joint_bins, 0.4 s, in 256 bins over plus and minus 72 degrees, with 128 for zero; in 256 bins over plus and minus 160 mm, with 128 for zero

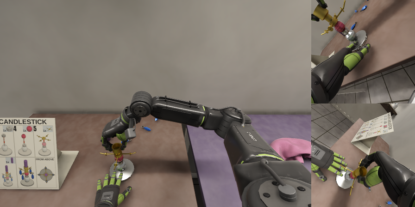R joints 60 50 -58 110 73 -66 1, 477 -148 163, 1 0 -100, 62 78 0, 28, tips 16 26 124, 24 68 125, 6 69 125, -10 41 57, -22 42 51. L joints 78 6 -122 108 -159 69 -80, 375 -68 -10, 10 4 -99, -87 48 -7, 49, tips 69 -88 87, 34 -146 93, 6 -157 98, -23 -148 93, -49 -123 83. Torso joints 458. Base. Camera 92 -53 624, 66 -48 -58, -59 -81 0

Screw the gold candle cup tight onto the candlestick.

126 117 125 144 77 91 219 34 128 130 127 128 127 128 128 127 128 127 129 127 128 128 128 128 128 128 128 128 128 128 90 128 128 128 128 128 128 128 128 127 128 128 128 128 128 128 128 128 128 128
